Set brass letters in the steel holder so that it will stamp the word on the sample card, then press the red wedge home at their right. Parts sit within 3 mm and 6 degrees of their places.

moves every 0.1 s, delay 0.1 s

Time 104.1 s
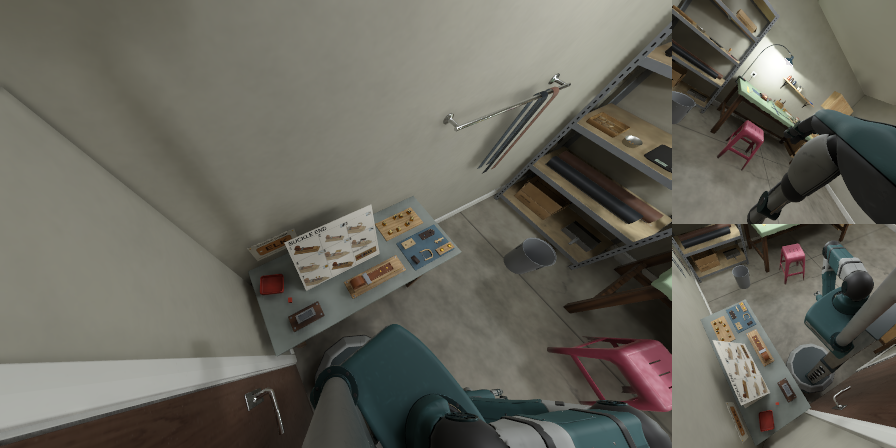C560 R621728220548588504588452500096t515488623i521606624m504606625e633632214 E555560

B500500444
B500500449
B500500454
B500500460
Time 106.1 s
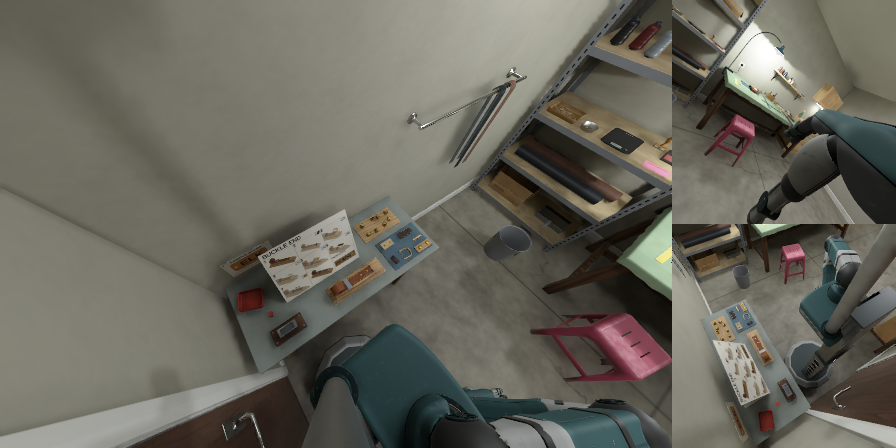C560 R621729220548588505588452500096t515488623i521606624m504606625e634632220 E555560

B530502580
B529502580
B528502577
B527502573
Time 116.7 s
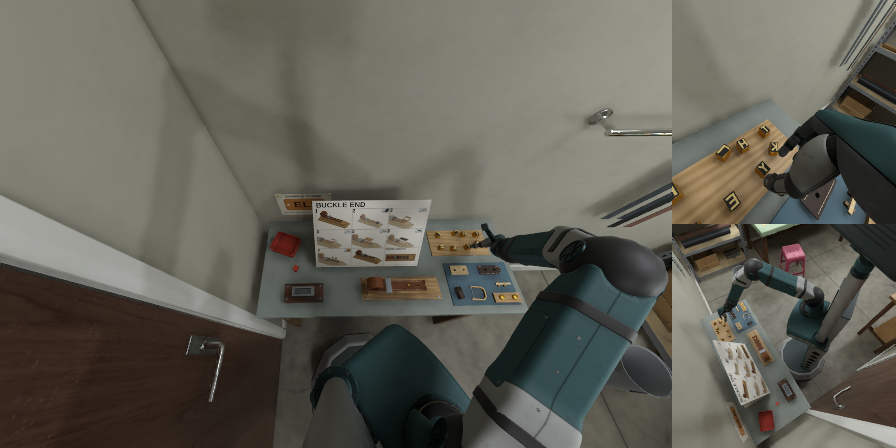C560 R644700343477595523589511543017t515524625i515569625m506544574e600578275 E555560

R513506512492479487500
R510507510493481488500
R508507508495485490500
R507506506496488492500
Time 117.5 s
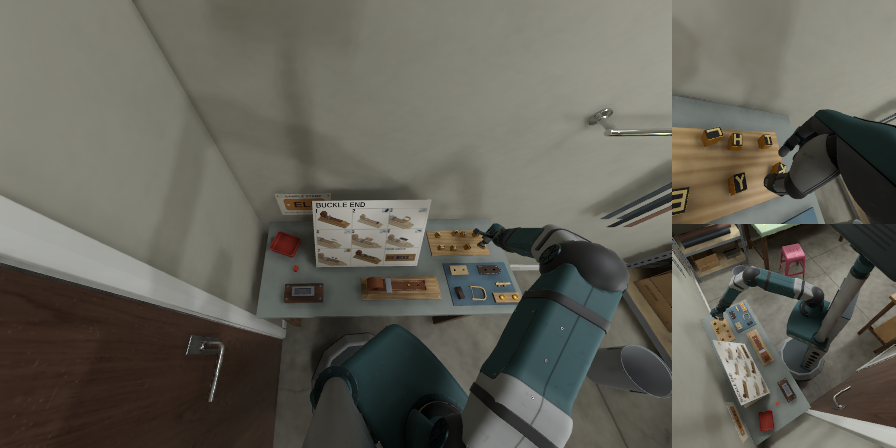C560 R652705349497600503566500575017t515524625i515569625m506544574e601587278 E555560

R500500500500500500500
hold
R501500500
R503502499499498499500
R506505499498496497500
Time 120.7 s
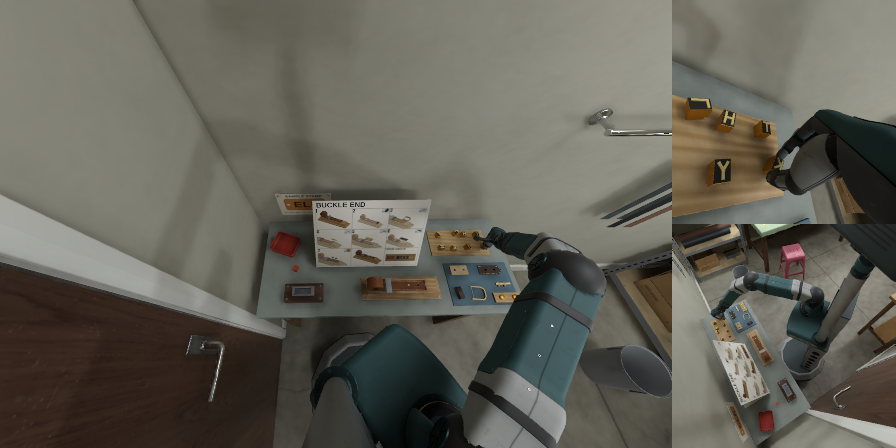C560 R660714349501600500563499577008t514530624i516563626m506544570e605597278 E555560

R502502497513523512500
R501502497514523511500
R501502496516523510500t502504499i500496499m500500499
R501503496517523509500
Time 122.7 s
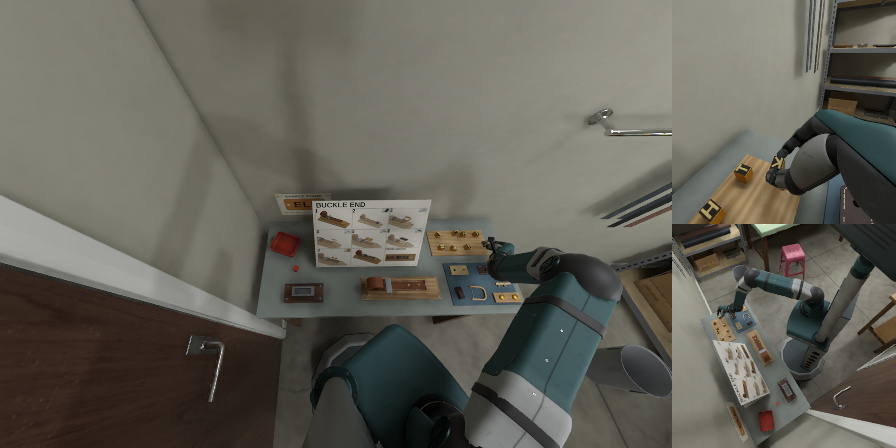C560 R660707348493574567599499510008t516530624i515563626m506544569e607593275 E555560

hold
hold
hold
R494497498t500507499i501493498m500500499
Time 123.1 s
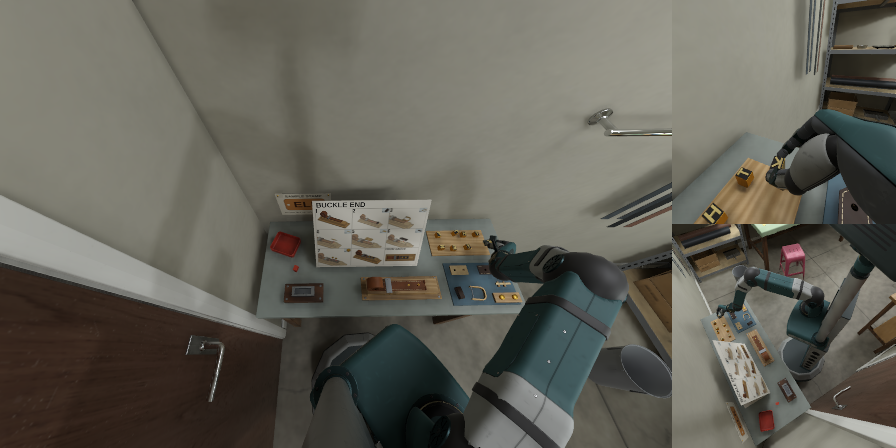C560 R660706347493574567599500510008t516530624i515563626m506544569e606593275 E555560

R487493495500499500500m500500498
R476488492500498500500m500500497
R466485488500497500500t500508498
R456482485500496501500m500500498
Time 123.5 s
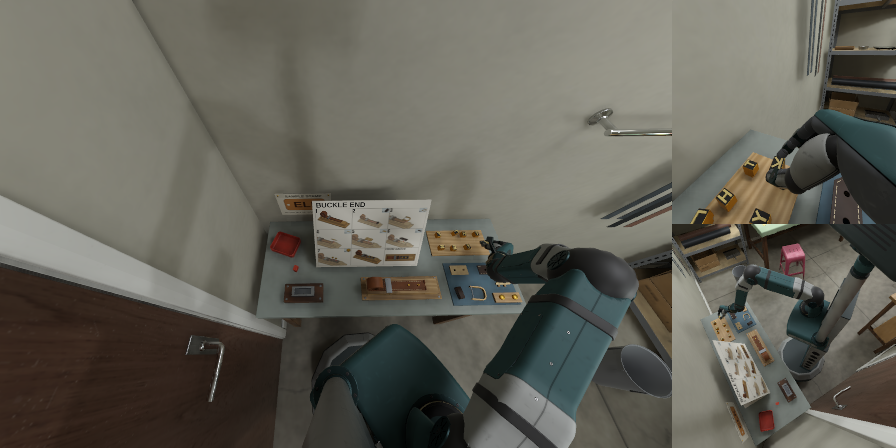C560 R651702344492574567599500513008t515530625i515563625m507544566e603585275 E555560

R448480484500495501500
R443480484500494501500
R440482485500493501500
R439484486500492501500
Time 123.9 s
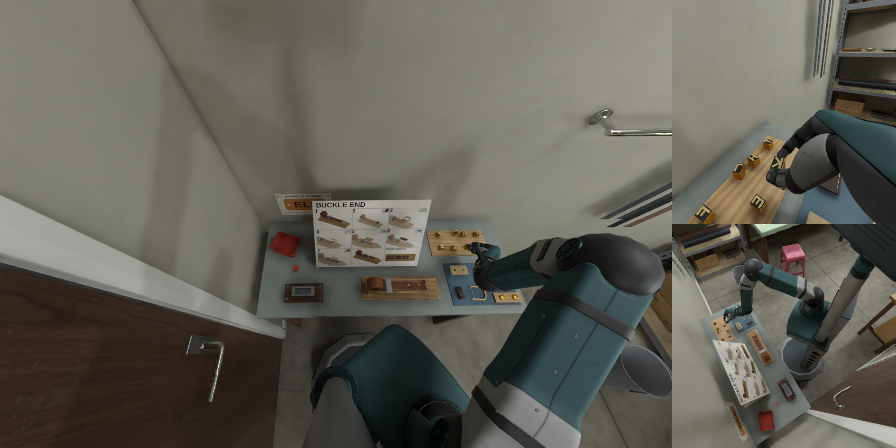C560 R628693337486573566598500521008t515531625i515563625m507544565e595572275 E555560

R439485487500491501500
R438486489500491501500
R438488490500490502500
R438491491500490502500
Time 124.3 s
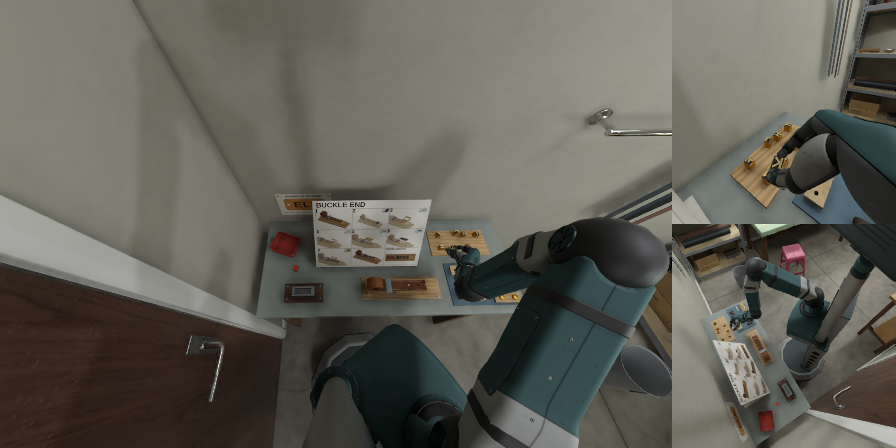C560 R603688331477573564594501533008t515531625i515563625m507544565e584563276 E555560

R438493492500489502500
R437495493500488502500
R437496493500487501500
R438498494500486501500
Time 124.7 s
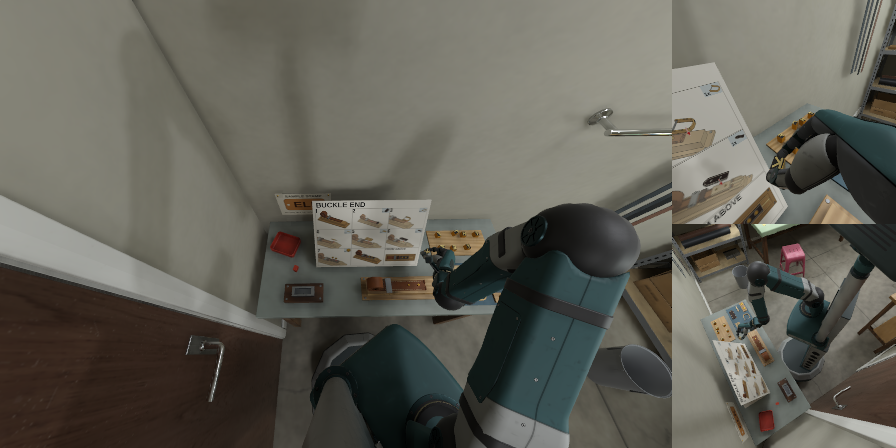C560 R578685327465573559588503548008t515531625i515563625m507544565e572560279 E555560

R438500495500486501500
R439502495500486502500
R439504495500486501500
R439506495500485501500
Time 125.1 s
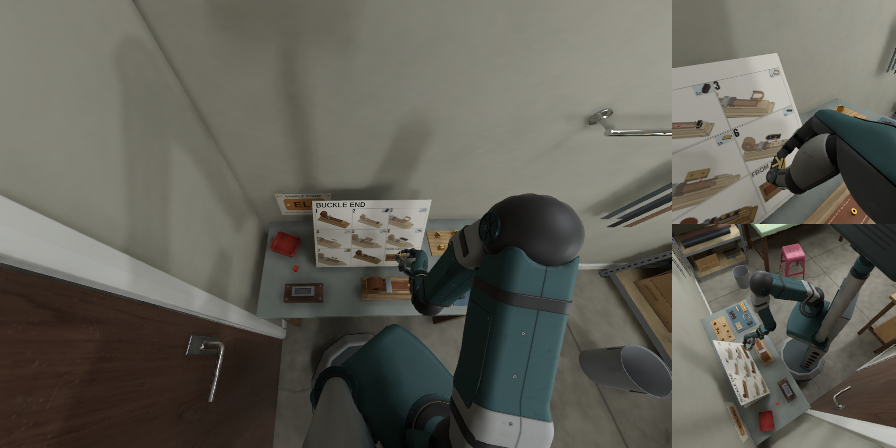C560 R553686324453573551576504565008t515531625i515563625m507544565e558561282 E555560

R451506496500487501500
R473503499
R490501500
hold
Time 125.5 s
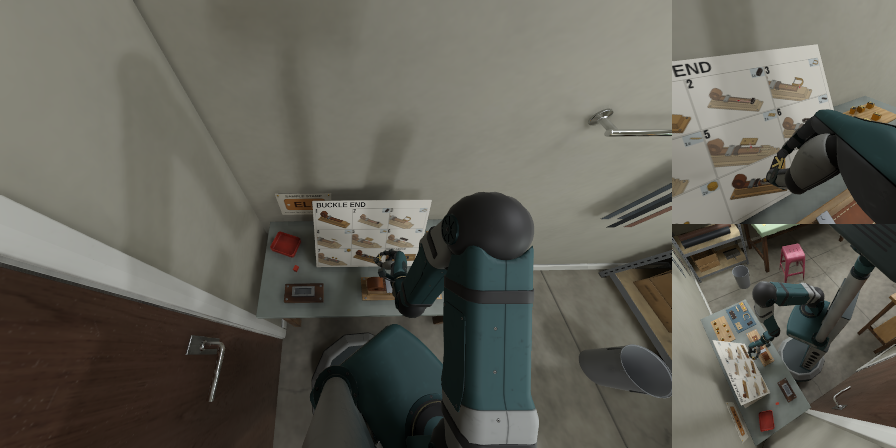C560 R540687323448572545569504573008t515531625i515563625m507544565e550562284 E555560

hold
hold
hold
R495500503500498500500
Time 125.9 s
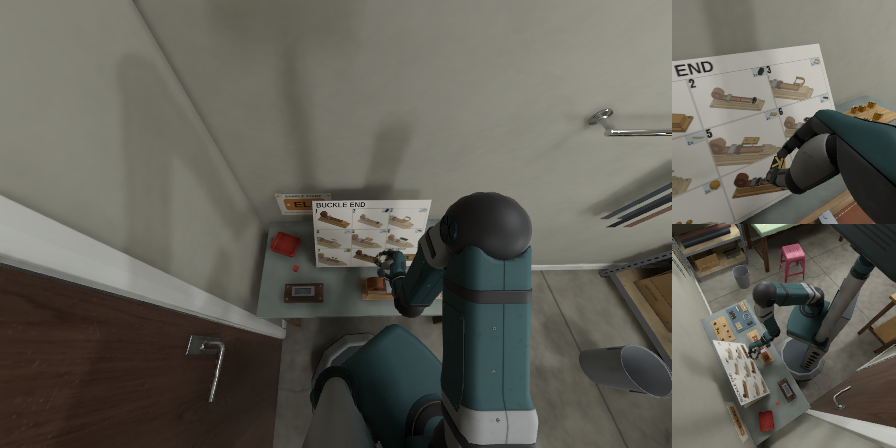C560 R540687323447572545568505573008t515531625i515563625m507544565e550562284 E555560

R489500506500497500500
R479501507500495500500
R470503505500492500500
R461507498500490500500
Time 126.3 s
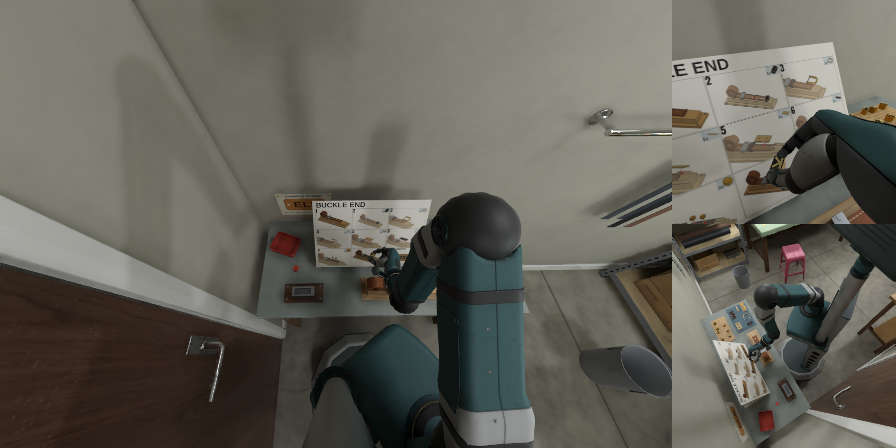C560 R532688325444572541563504578008t515531625i515563625m507544565e544563284 E555560

R454509491501488500500
R450510485501487500500
R450510480500486500500
R450510477500486500500
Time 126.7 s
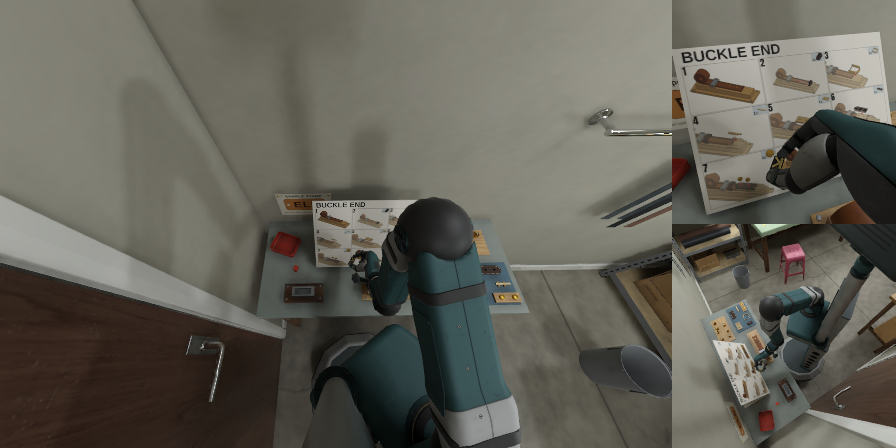C560 R512692320438572530547504588008t515531625i515563625m507544565e531567284 E555560

R451510476501485500500
R451509476502485500500
R451509477501485500500
R452508478501485499500
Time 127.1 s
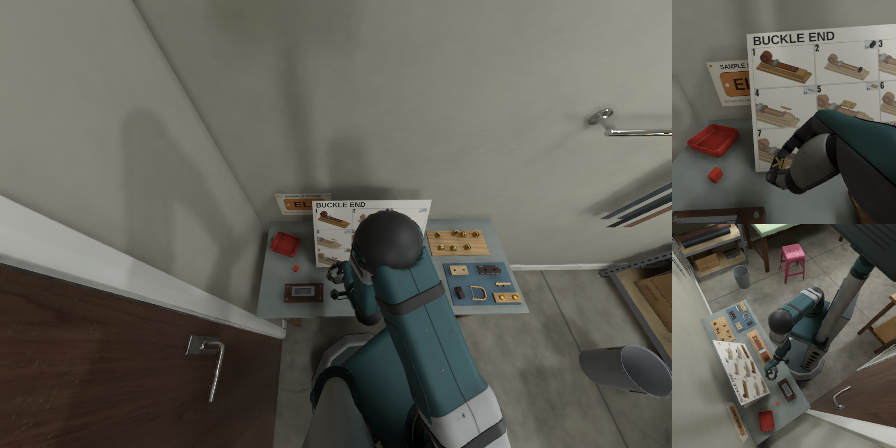C560 R492696310434573518528502596008t515531625i515563625m507544565e516573282 E555560

R454506479501486499500
R458504481501488500500
R463504484501490500500
R469503488500492500500
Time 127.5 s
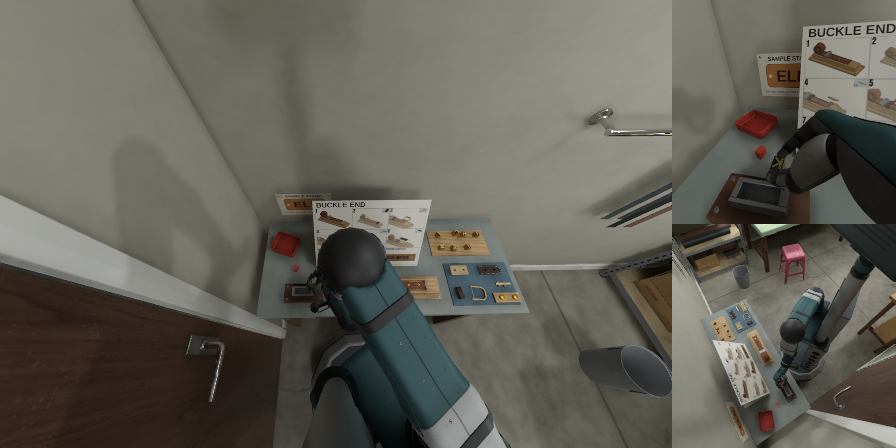C560 R474699302432573507510500599008t515531625i515563625m507544565e505575276 E555560

R475501491500494500500
R483500494500496501500
R489501496500497501500
hold
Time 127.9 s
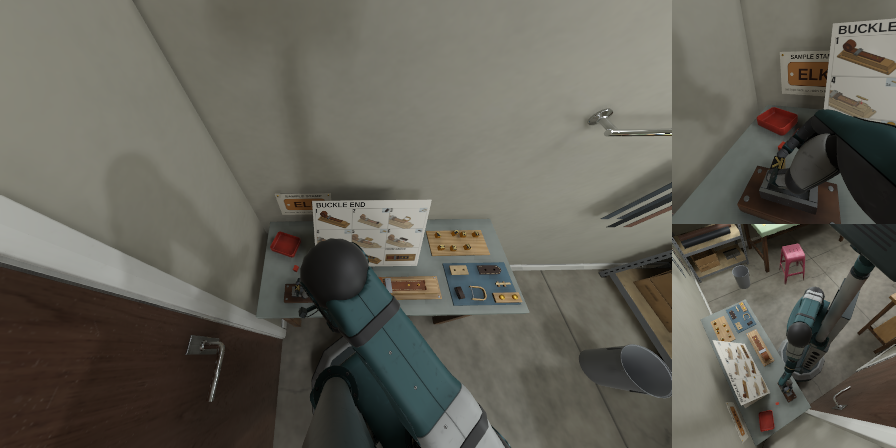C560 R466700299432573503504500600008t515531625i515563625m507544565e500576273 E555560

R498500499
hold
hold
R501503499499501502500
R502507498498503504500
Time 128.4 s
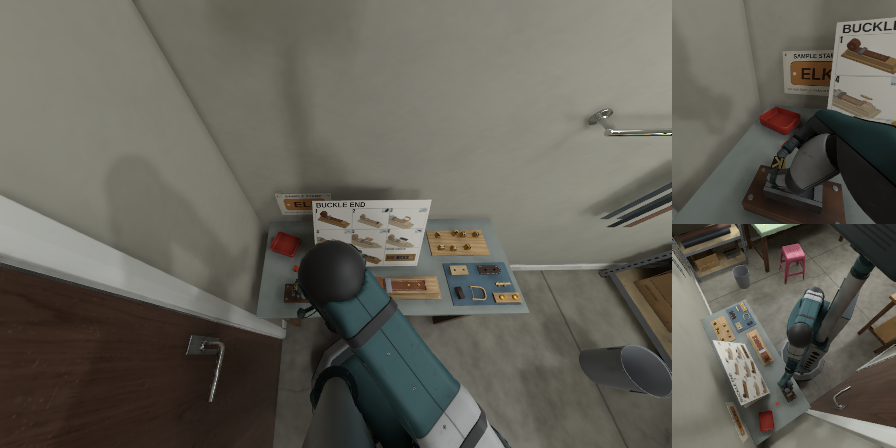C560 R466700299431573502503500600008t515531625i515563625m507544565e500576273 E555560

R501509498499502504500
R500508500
R501508500
R501508500500500500500
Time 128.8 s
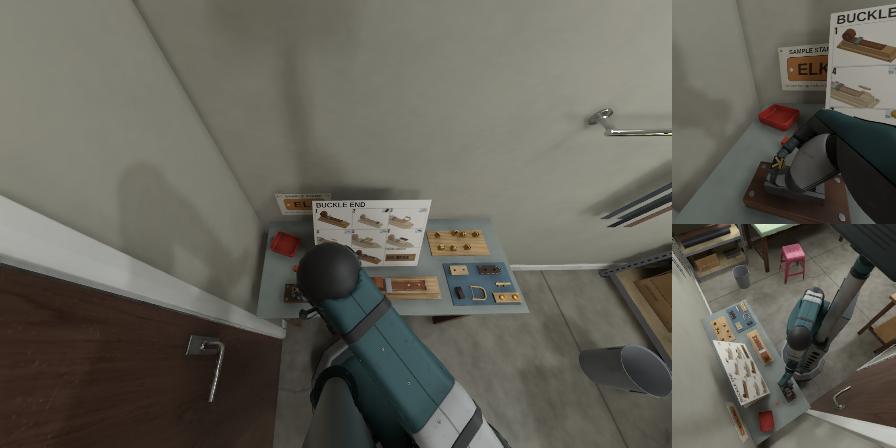C560 R466703298429570503506501600008t515531625i515563625m507544565e498581274 E555560

R501507500
R500505500t502507498m500501499
R500503501
R500502502
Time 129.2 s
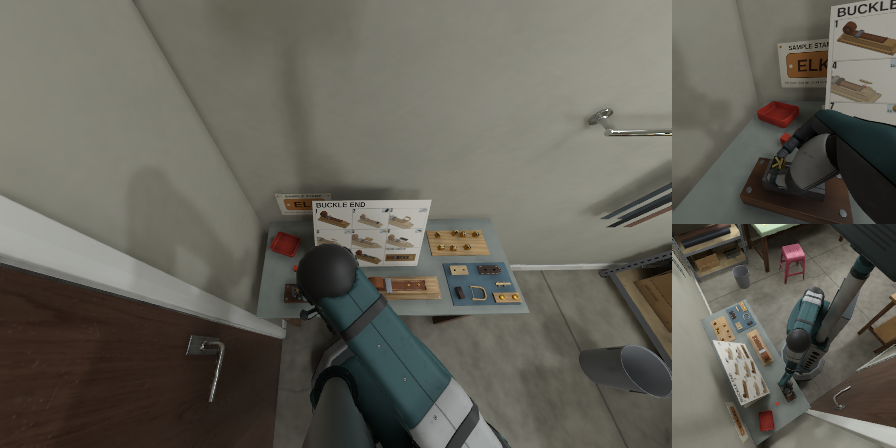C560 R466706298429570503506501600008t515531625i515563625m507545564e498584275 E555560

R500503502
R500504501
R500504500
R499503499
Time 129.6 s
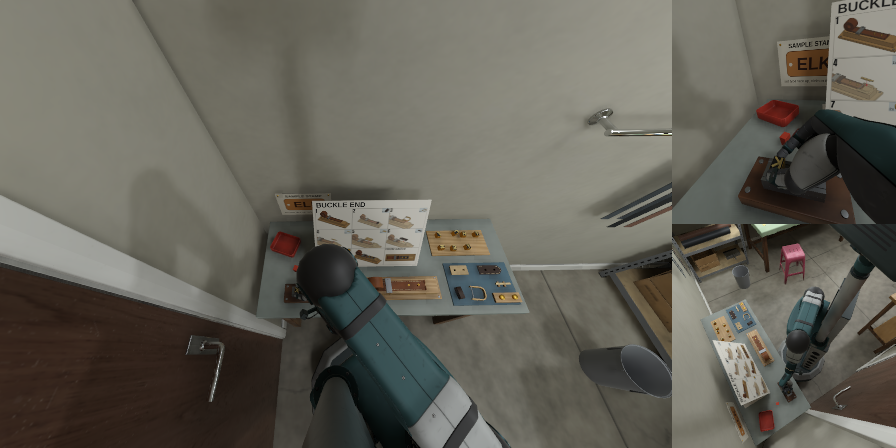C560 R466708299429570504506501600008t516531624i515563625m507545564e498585276 E555560

R497501499
R497500500
R498500500
hold
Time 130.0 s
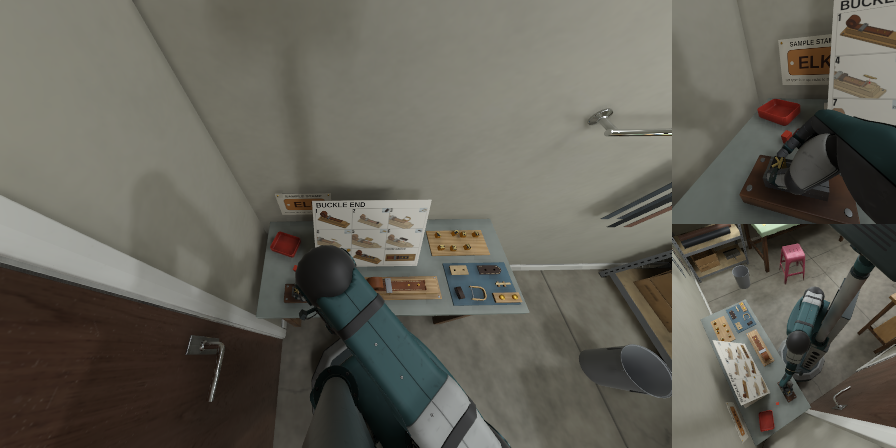C560 R465708299428570503506501600008t516531624i515563625m507545564e497586275 E555560

R500500500
hold
hold
Rt500505499i501494499
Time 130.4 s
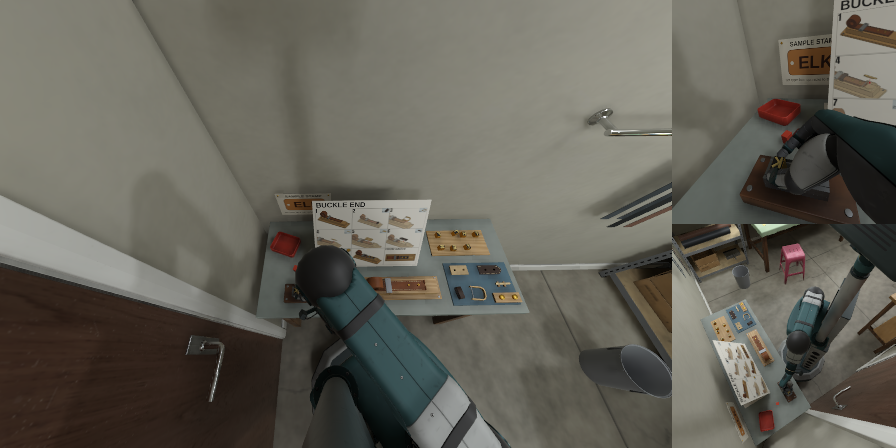C560 R465708299429570503506501600008t516531624i515563625m507545564e497586275 E555560

Rt500502500i500498500
Rt500499500i500501500
Rt500497500i500503500
R500501500t500495500i500505500
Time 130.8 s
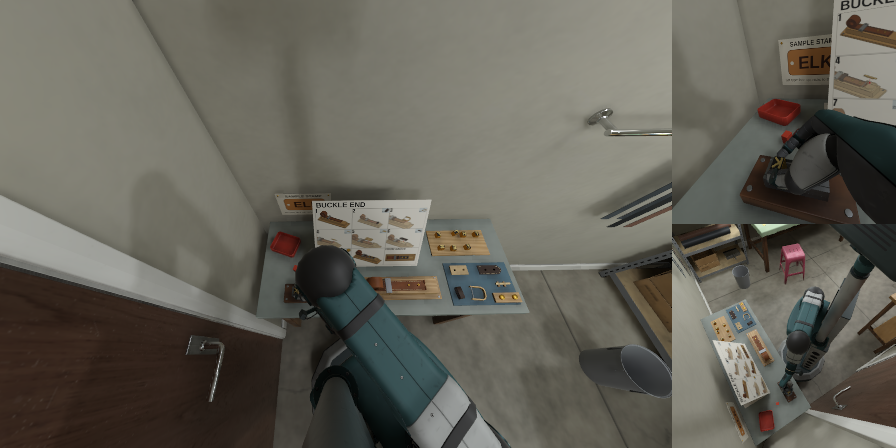C560 R465708299428570503506501600010t515529625i515565626m507545564e497586275 E555560

Rt500494500i500506500m500501503
Rt500496500i500503500m500499507
Rm500498508
Rm500499506
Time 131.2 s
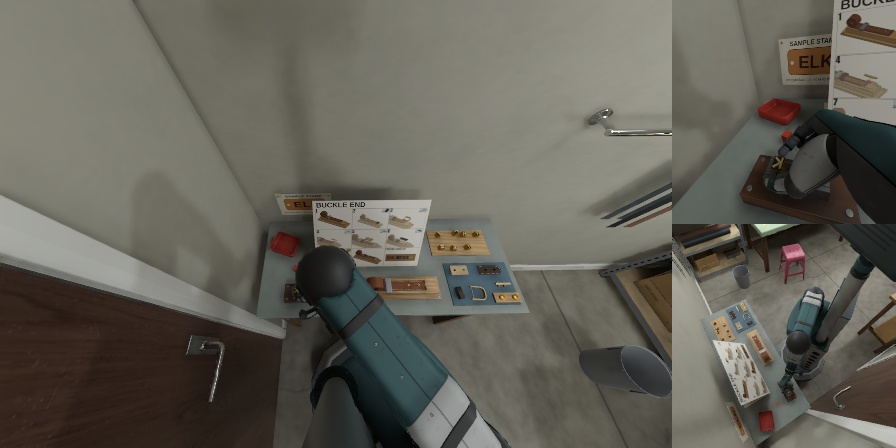C560 R465708299428570503506501600018t515524625i515570626m507544569e497586275 E555560

Rm500499503
Rm500500502
hold
hold
R502494502500501500500t500504499i500496499
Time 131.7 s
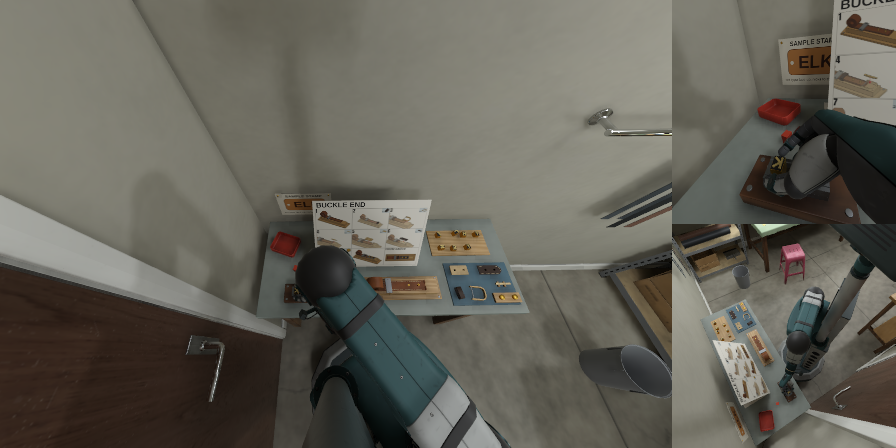C560 R465708299428570503506501600018t515524625i515570626m507543574e497586275 E555560

R506488505500502500500t501508498i501492498m500500498
R514484513500504500500t500503499i500497499m499500500
R522481520500507500500t500504499i500496499m500500499
R530475527501509500500t500506499i500494499m500500497
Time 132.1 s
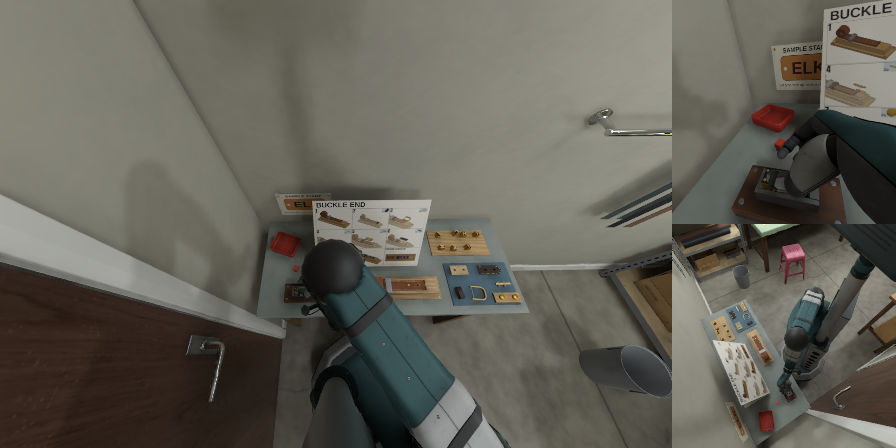C560 R470702304429570507512502599010t516529623i516564624m506543573e502579277 E555560

R536471531502510499500
R540470531503510498500t499495501i499505501m500500502
R543470531503510497500m500500502
R545470530504509496500m500500502
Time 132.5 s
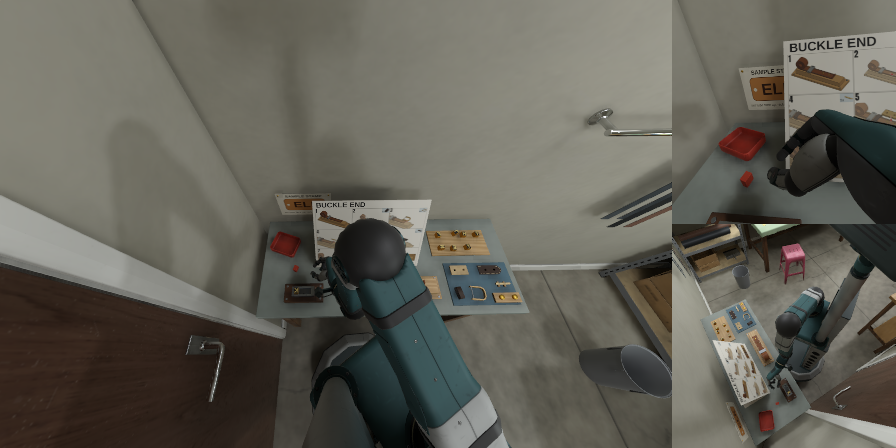C560 R486690317432571520526498597010t515529624i515565625m507543573e517567279 E555560

R546471528505509495500t500498501m500500502
R548472525505508494500
R549473523505507493500
R550475520506506491500
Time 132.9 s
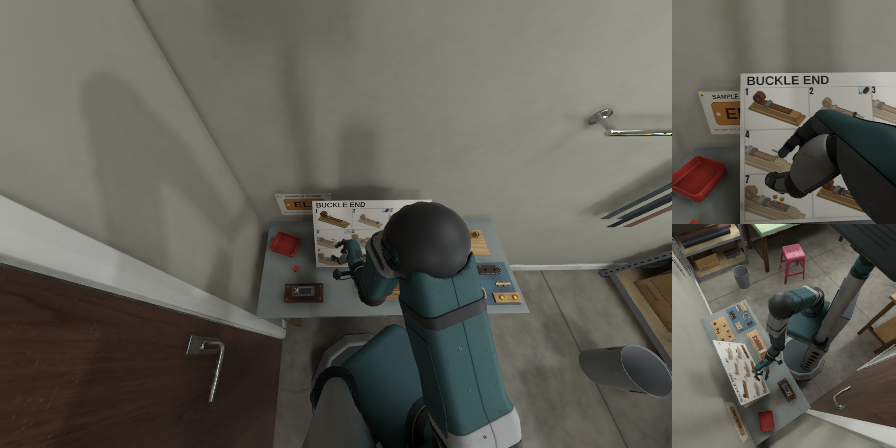C560 R506678329442574532536489592013t515526624i515567625m507543574e531556277 E555560

R551476518506505489500
R552479515506505487500
R552481512506504486500
R552483510505503484500
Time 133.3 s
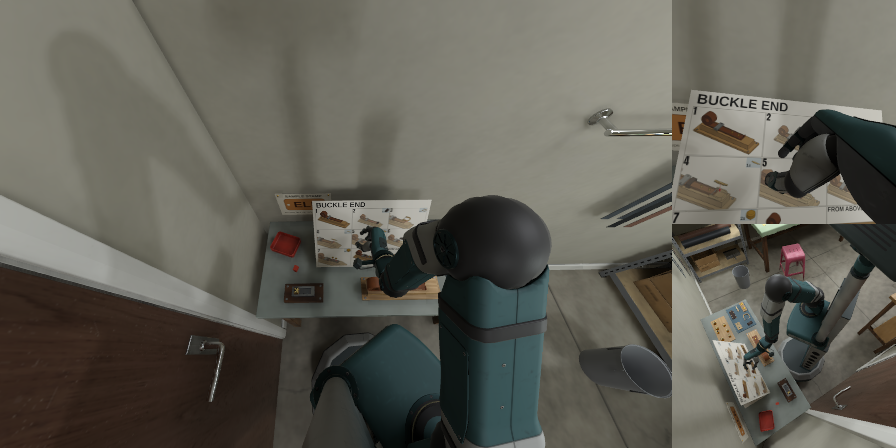C560 R528669335458580542539474588013t515526624i515567625m507543574e543549272 E555560

R551486507504502483500
R551489504503502482500
R550492503502501481500
R549495501501500479500
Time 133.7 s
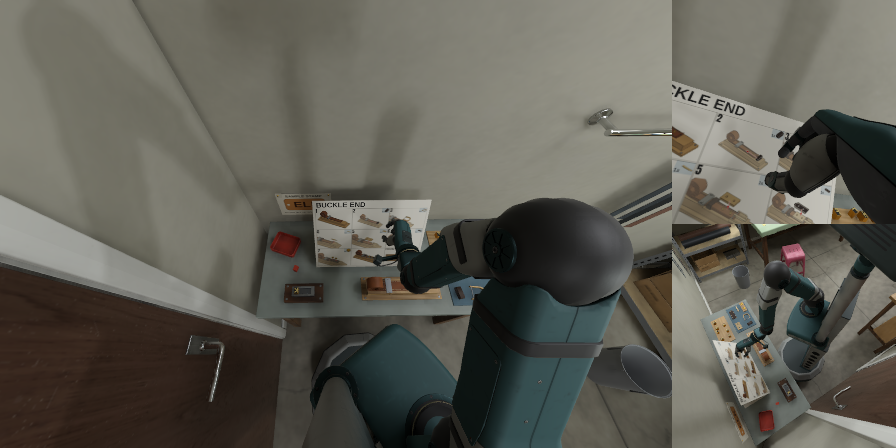C560 R549664338481586547532460586013t515526624i515567625m507543574e553545269 E555560

R549497500500500479500
R548500498498500479500
R547503498496499478500
R545506498495498478500
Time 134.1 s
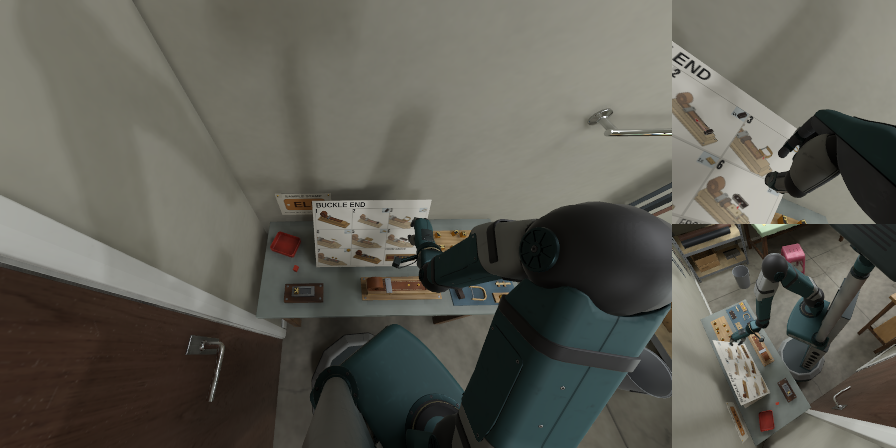C560 R570664338508589545517455587013t515526624i515567625m507543574e561545267 E555560

R545509498494498478500
R544511498493497479500
R544514499491497479500
R543517501490496480500
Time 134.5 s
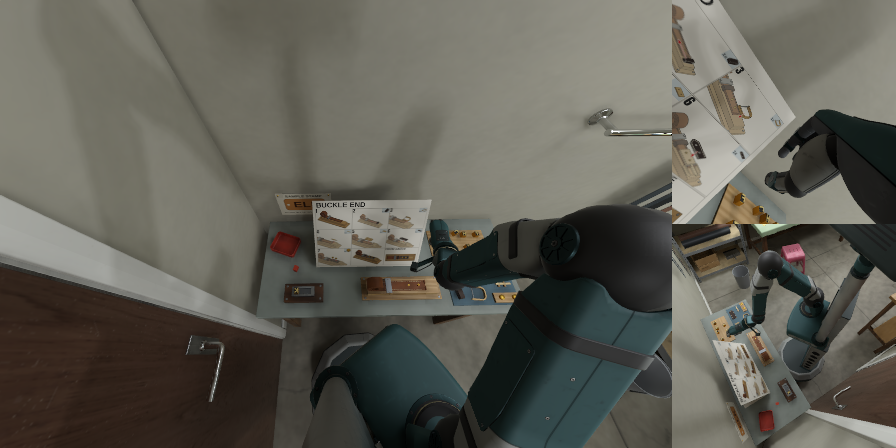C560 R589669337534587536500461592013t515526624i515567625m507543574e568548269 E555560

R542520503490496481500
R542523506489495482500
R541526509489495484500
R540529513489495485500
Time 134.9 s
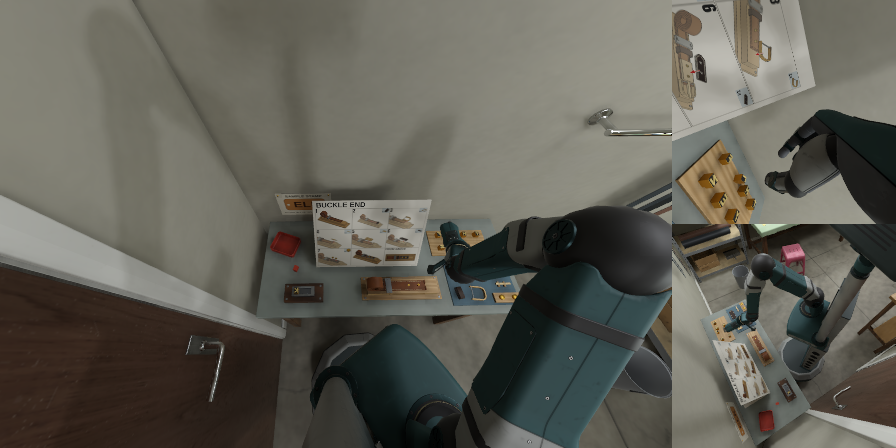C560 R607679339554580526485478597013t515526624i515567625m507543574e576556274 E555560

R539532518490495487500
R537534523491495489500
R533534528492496491500
R528532530494497494500
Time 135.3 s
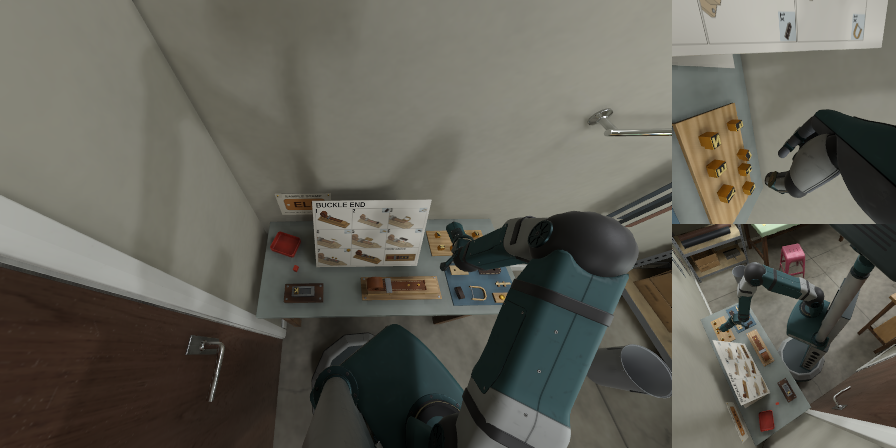C560 R623693348565574520476495597013t515526624i515567625m507543575e584571281 E555560

R522528529497498496500
R516523526499499498500
R511518522499499499500
R506514515
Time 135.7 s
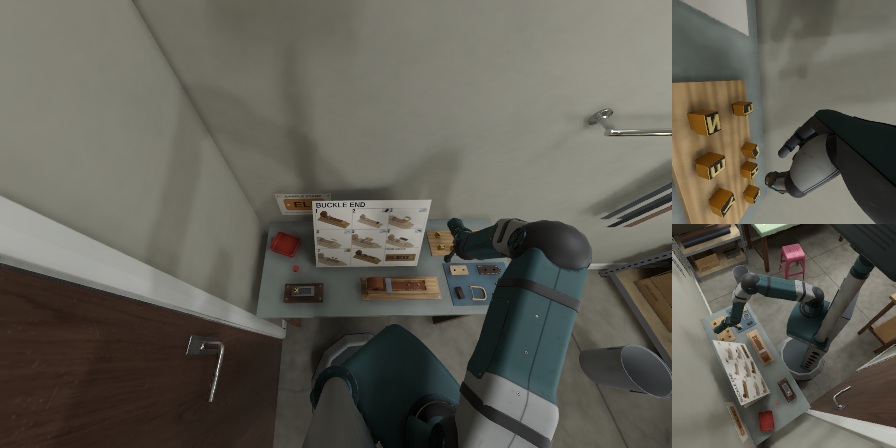C560 R632703359567572518473500596013t515526624i515567625m507543575e588585286 E555560

R502510509
R500505504
hold
hold
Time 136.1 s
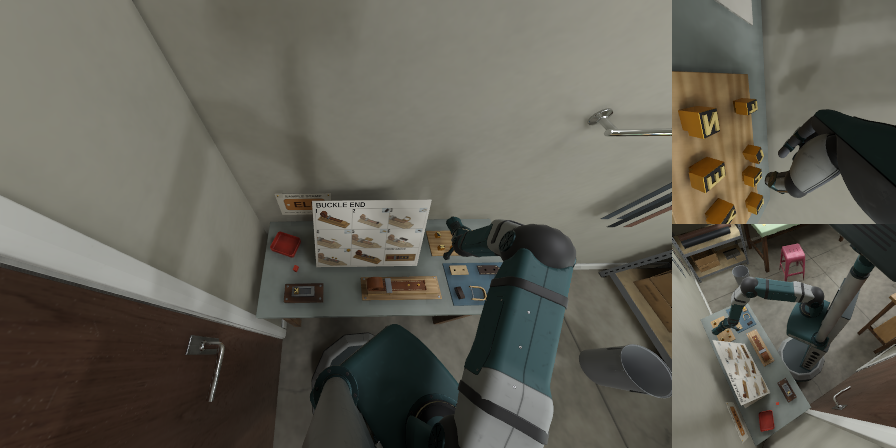C560 R632706361567572519473500596013t515526624i515567625m507543575e588588287 E555560

R499505501
R499510503
R498515504
R498517504
R498515503500500500500
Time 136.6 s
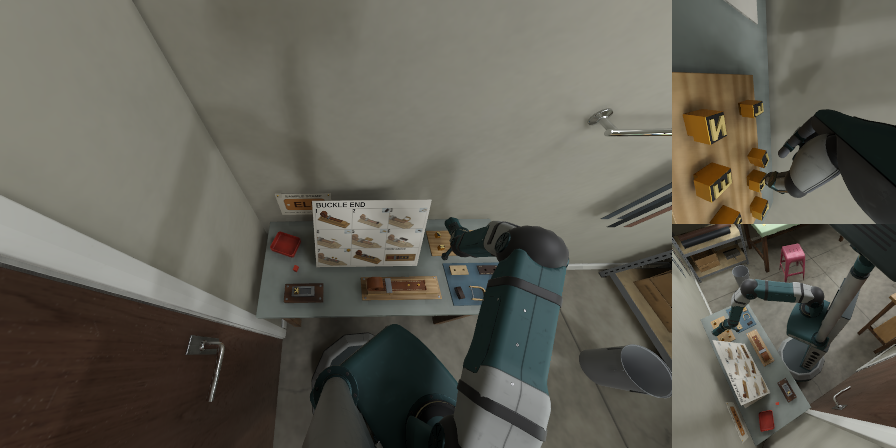C560 R632711363567572519473500596013t515526624i515567625m507543575e588594288 E555560

R499510502
R499504502
R499501501
hold
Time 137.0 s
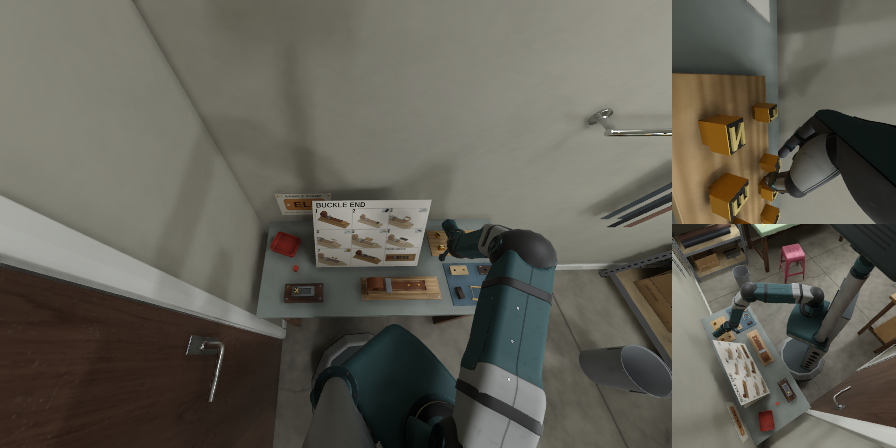C560 R632714364567572519473500596013t515526624i515567625m507543575e588596289 E555560

hold
Rt500506500i500496501
hold
Rt500506500i500495500
Rt500505500i501493500
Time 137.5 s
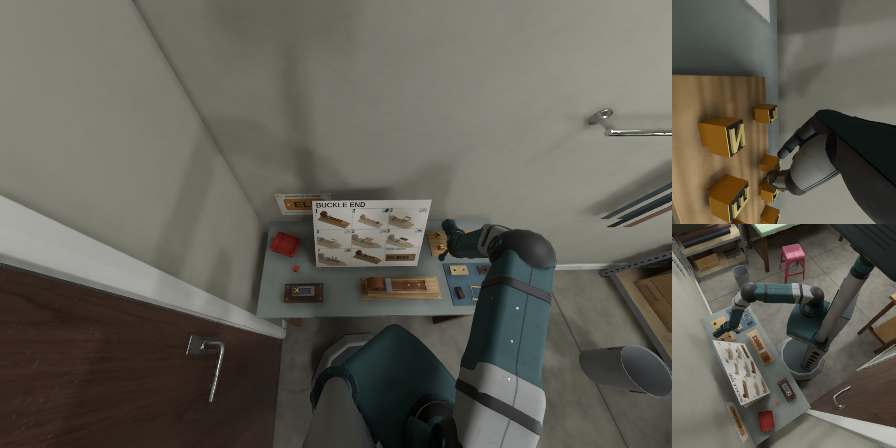C560 R632714364567572519473500596007t515531625i515564626m507543575e588596289 E555560

Rt500505500i501493500
Rt500501499i500498499
R500500500500500500500t501504498i501496498m500500498
Rm500500497
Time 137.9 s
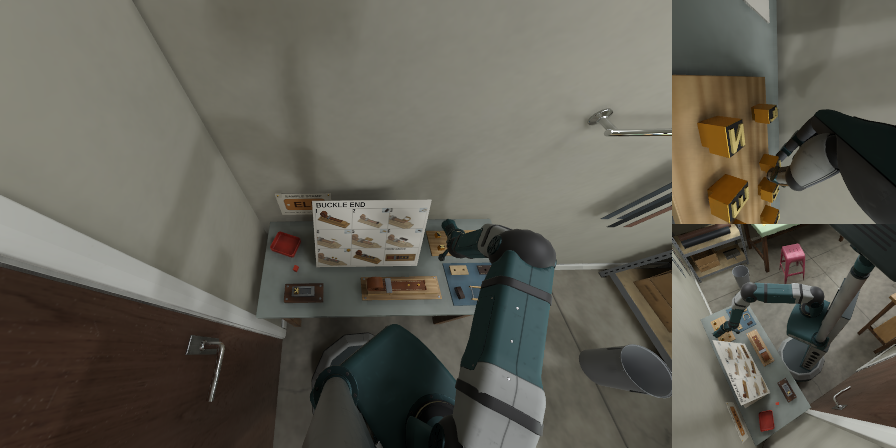C560 R631714364567572519473500596004t515533625i515561626m507543575e588596289 E555560

Rt501506499i501495499m500500497
Rt500505499m500500497
hold
hold
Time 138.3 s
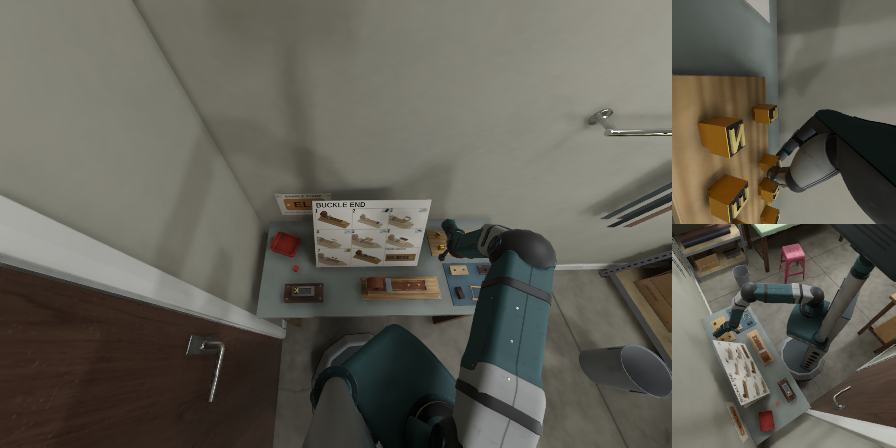C560 R631714364567572519473500596003t515533624i516560626m507543570e588596289 E555560

hold
hold
hold
R501500500
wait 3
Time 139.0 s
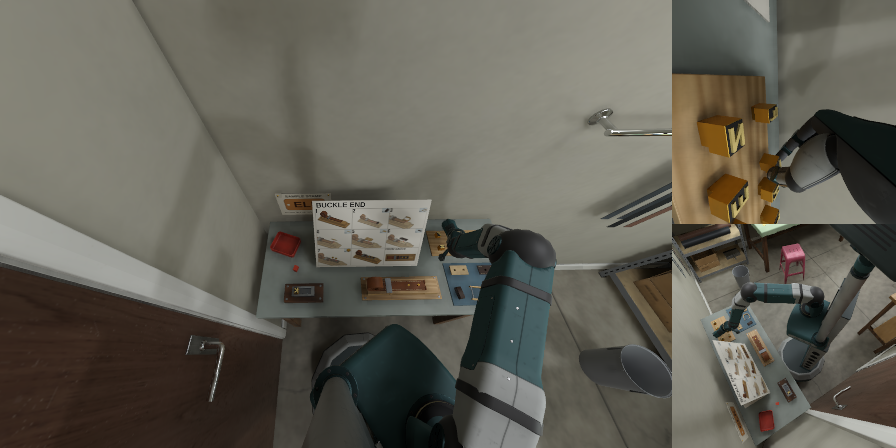C560 R632714364567572519473500596003t515533624i516560626m507543570e588596289 E555560

R494497499500499500500
R488495499500498500500
R488498499
R492503499500499500500
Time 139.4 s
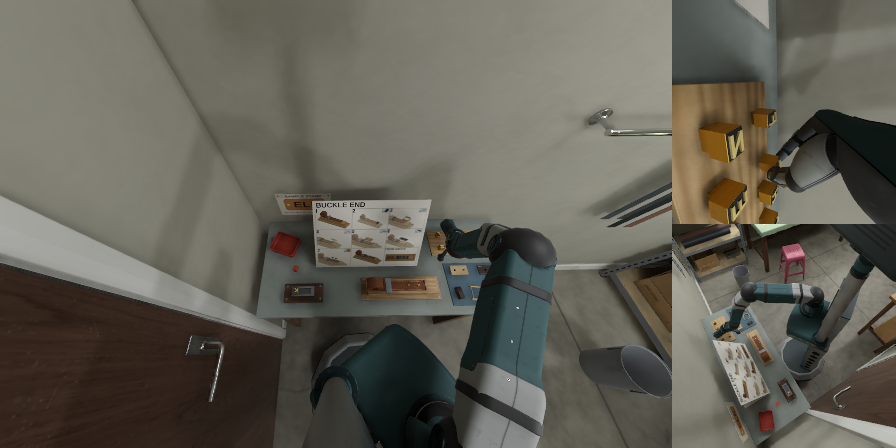C560 R628713364566572520471500596003t515533624i516561626m507543570e587595289 E555560

R496504500499501503500
R499502501498505508500
R501500501497510514500
R503499502496514519500
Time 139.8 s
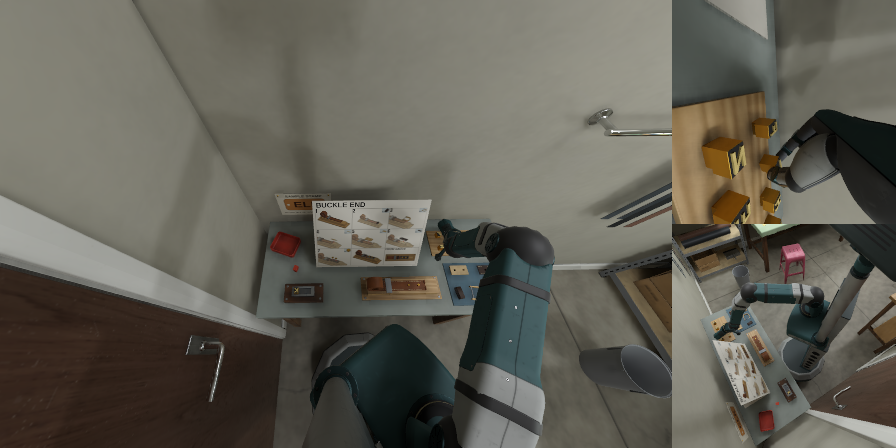C560 R627714363561577516475499597003t515533624i516560626m507543570e587594289 E555560

R503499503497518522500
R504499502498521523500
R504499501500523523500
R504499501502524522500
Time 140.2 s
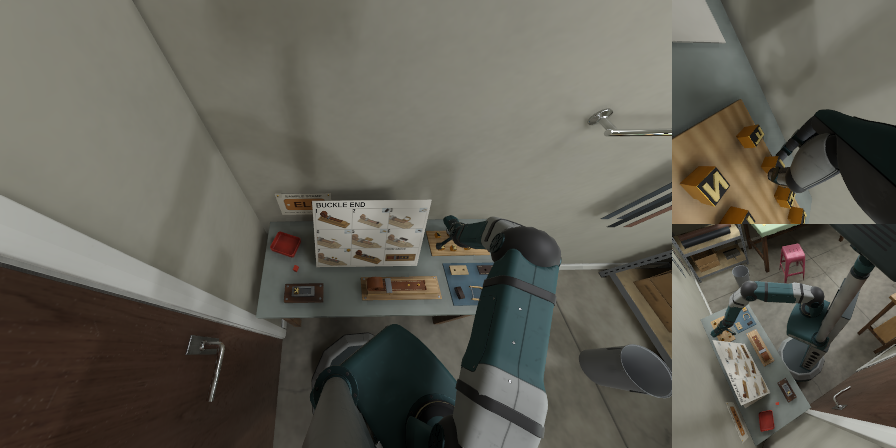C560 R628714364536593500503499600003t514533624i516560626m507543570e588593288 E555560

R503500501504525520500t502505499m500500499
R504500500505526519500
R504501499507526518500
R503501498508526517500
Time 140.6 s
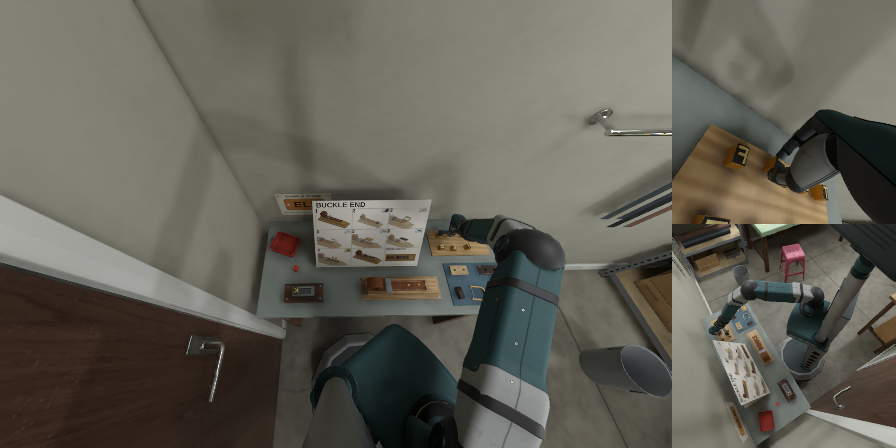C560 R628714364506600498540499592003t515533624i516560626m507543569e590594287 E555560

R502501497510526516500
R503502497512526515500
R503502497514525514500
R502503496516524513500
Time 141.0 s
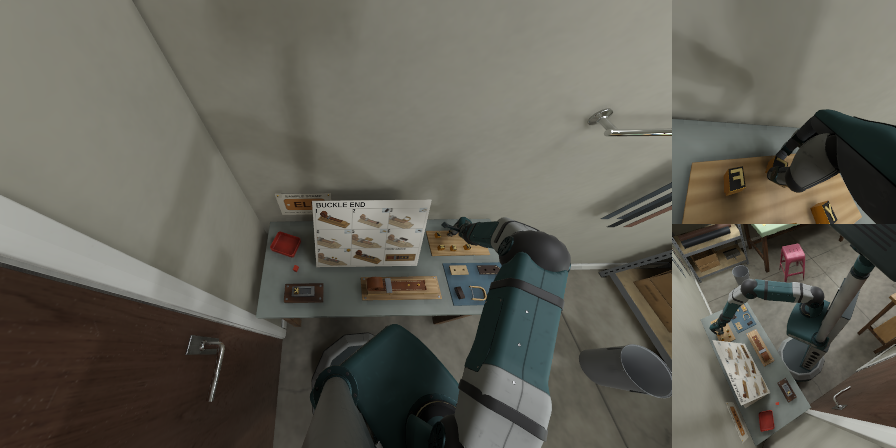C560 R628715364485598516571500570003t515533624i516560626m507543569e592594286 E555560

R501503495518523513500
R501503495520522512500
R500504496521519511500
R500504496520516509500
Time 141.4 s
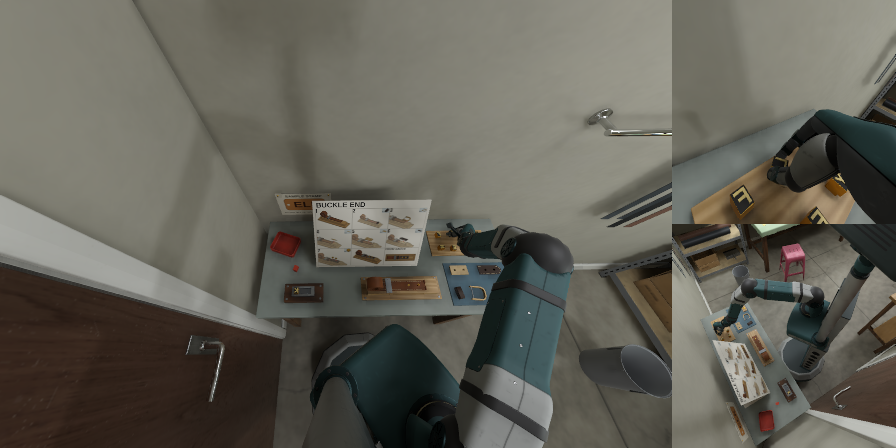C560 R628715363478586547590500543003t515533624i516560626m507543569e593596286 E555560

R500503497516511506500
R499503498511507504500
R499502499506503502500
hold
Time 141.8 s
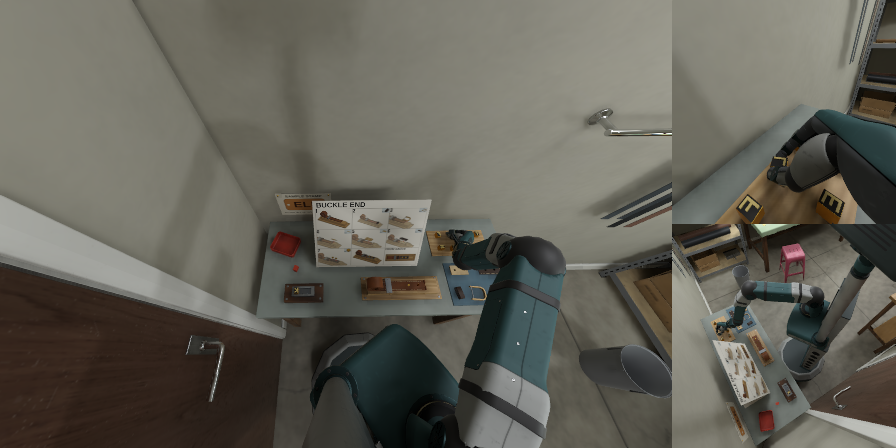C560 R628716363480572566596501529003t515533624i516560626m507543569e593600286 E555560

hold
Rt501504499i500496499
Rt500501500i500499500
Rt500499500i500501500
Rt500497500i500503500
Rt500495500i500505500
